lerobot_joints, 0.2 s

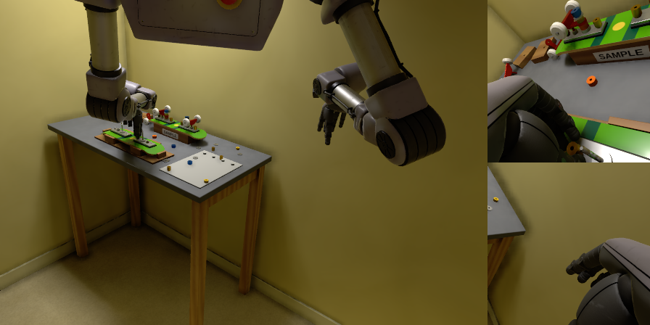R joints -36 30 139 9 -65 24, 306 -330 1006, 0 0 -100, 100 0 0, 96, tips 15 -12 123, 26 105 124, 5 106 125, -16 106 122, -40 102 103. L joints 8 8 75 -4 -49 21, 523 364 846, -1 -1 -100, -95 -31 2, 14, tips 16 -32 124, 22 -63 126, 5 -59 124, -12 -41 58, -27 -38 53. Torso joints 764. Base. Camera -693 -130 1348, 90 4 -43, 9 -99 8
{"right_j1.pos": -35.6, "right_j2.pos": 29.5, "right_j3.pos": 139.2, "right_j4.pos": 9.3, "right_j5.pos": -64.7, "right_j6.pos": 24.3, "right_grip.pos": 100, "right_thumb_x.pos": 15.0, "right_thumb_y.pos": -12.0, "right_thumb_z.pos": 123.1, "right_index_x.pos": 25.9, "right_index_y.pos": 105.4, "right_index_z.pos": 124.4, "right_middle_x.pos": 5.0, "right_middle_y.pos": 106.3, "right_middle_z.pos": 125.3, "right_ring_x.pos": -16.1, "right_ring_y.pos": 106.2, "right_ring_z.pos": 121.7, "right_little_x.pos": -39.7, "right_little_y.pos": 102.0, "right_little_z.pos": 103.2, "left_j1.pos": 8.4, "left_j2.pos": 8.2, "left_j3.pos": 75.2, "left_j4.pos": -3.7, "left_j5.pos": -49.2, "left_j6.pos": 20.8, "left_grip.pos": 14, "left_thumb_x.pos": 15.7, "left_thumb_y.pos": -32.4, "left_thumb_z.pos": 124.2, "left_index_x.pos": 21.8, "left_index_y.pos": -62.6, "left_index_z.pos": 125.7, "left_middle_x.pos": 5.0, "left_middle_y.pos": -59.4, "left_middle_z.pos": 124.1, "left_ring_x.pos": -11.5, "left_ring_y.pos": -40.7, "left_ring_z.pos": 58.1, "left_little_x.pos": -27.3, "left_little_y.pos": -38.3, "left_little_z.pos": 52.9, "t1.pos": 763.8, "forward.pos": 0.0, "left.pos": 0.0, "turn_left.pos": 0.0}

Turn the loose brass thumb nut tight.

{"right_j1.pos": -35.6, "right_j2.pos": 29.4, "right_j3.pos": 139.2, "right_j4.pos": 9.4, "right_j5.pos": -64.7, "right_j6.pos": 24.2, "right_grip.pos": 100, "right_thumb_x.pos": 15.0, "right_thumb_y.pos": -12.0, "right_thumb_z.pos": 123.1, "right_index_x.pos": 25.9, "right_index_y.pos": 105.4, "right_index_z.pos": 124.4, "right_middle_x.pos": 5.0, "right_middle_y.pos": 106.3, "right_middle_z.pos": 125.3, "right_ring_x.pos": -16.1, "right_ring_y.pos": 106.2, "right_ring_z.pos": 121.8, "right_little_x.pos": -39.7, "right_little_y.pos": 102.0, "right_little_z.pos": 103.2, "left_j1.pos": 9.1, "left_j2.pos": 5.4, "left_j3.pos": 72.6, "left_j4.pos": -16.5, "left_j5.pos": -50.2, "left_j6.pos": 37.5, "left_grip.pos": 16, "left_thumb_x.pos": 14.8, "left_thumb_y.pos": -31.9, "left_thumb_z.pos": 124.2, "left_index_x.pos": 21.6, "left_index_y.pos": -63.4, "left_index_z.pos": 125.7, "left_middle_x.pos": 5.0, "left_middle_y.pos": -61.6, "left_middle_z.pos": 125.1, "left_ring_x.pos": -11.5, "left_ring_y.pos": -39.7, "left_ring_z.pos": 64.1, "left_little_x.pos": -27.4, "left_little_y.pos": -37.7, "left_little_z.pos": 57.1, "t1.pos": 763.8, "forward.pos": 0.1, "left.pos": -0.1, "turn_left.pos": 0.0}
